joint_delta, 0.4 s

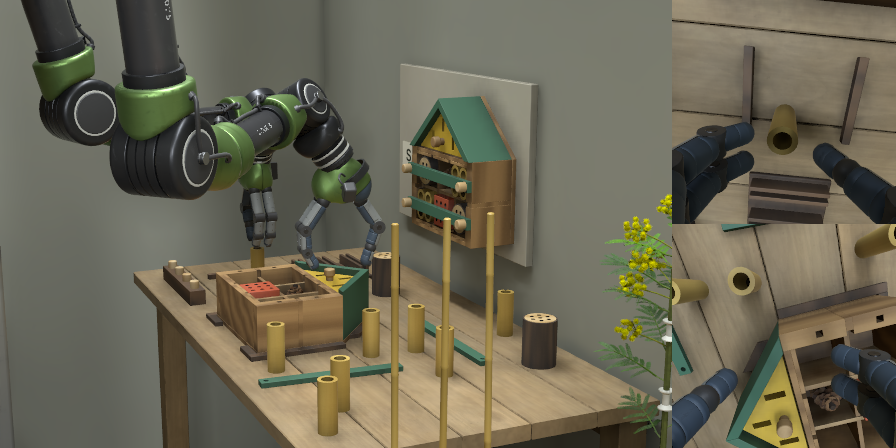R joints -32 1 98 -30 -75 -128, 472 -39 137, -4 1 -100, -94 33 4, 67, tips 0 -43 145, 12 42 147, -12 42 146. L joints 5 9 82 -37 -81 -102, 528 322 93, -1 -3 -100, 18 98 -3, 42, tips 0 30 145, 12 -30 146, -12 -29 146. Torso joints 828. Base. Camera -424 -1413 555, 53 82 -22, 84 -55 -1

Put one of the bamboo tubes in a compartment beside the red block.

R656554439525544438501t500500500i500501500m500501500 L500500501500500500501t500500500i500499500m500500500 B500500500
